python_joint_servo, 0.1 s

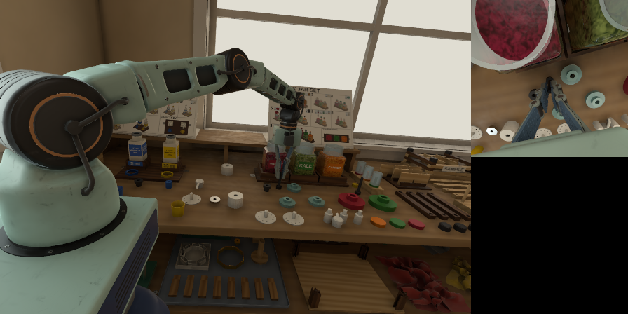R joints 34 74 -16 35 16 73 -44, 569 -440 928, -1 0 -100, 0 -100 0, 8. Torso joints 443. Base. Camera -255 -218 1289, 94 -4 -35, -2 -100 8
arm.servo_j([0.599, 1.295, -0.281, 0.610, 0.274, 1.266, -0.762])
arm.gripper.move(0.008)
torso.move(0.443)
base.move(0.000, 0.000, 0.000)

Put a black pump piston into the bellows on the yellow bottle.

arm.servo_j([0.596, 1.256, -0.281, 0.622, 0.269, 1.293, -0.761])
arm.gripper.move(0.000)
